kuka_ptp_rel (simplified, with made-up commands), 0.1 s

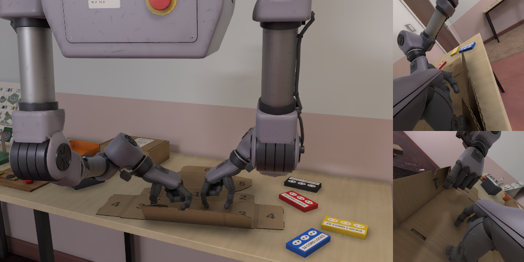R joints 5 0 69 -141 78 79, 381 -71 17, 0 1 -100, -2 100 1, 25, tips 18 20 124, 23 78 125, 5 44 73, -11 40 65, -27 37 58. L joints -15 -1 87 -133 69 85, 292 43 30, 3 -14 -99, -21 97 -14, 28, tips 15 -17 108, 24 -77 110, 5 -44 74, -11 -40 66, -27 -37 59. Torso joints 587. Base. Camera -650 -213 533, 94 19 -27, 19 -98 -1

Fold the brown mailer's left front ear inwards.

R: PTP_REL {A1 -0.13, A2 0.06, A3 0.13, A4 0.03, A5 0.04, A6 0.01}
R: GRIP(47.2)
L: PTP_REL {A1 -0.28, A2 2.04, A3 0.95, A4 1.81, A5 -1.69, A6 2.79}
L: GRIP(28.6)
